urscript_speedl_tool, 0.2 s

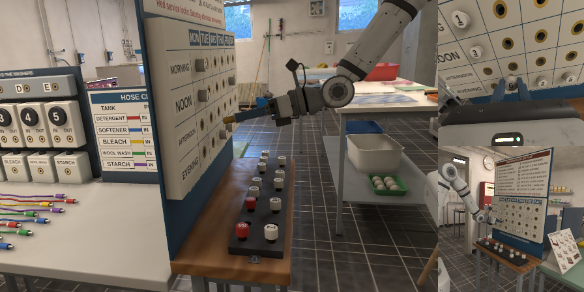R 44 154 761, -96 21 17, 20 13 97, 25. Camera 1249, -2 28 96, 100 7 0

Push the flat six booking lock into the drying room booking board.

speedl(in_tool([0.015, 0.013, 0.040, -0.14, 0.52, -0.18]), a=5)
rq_move(254)
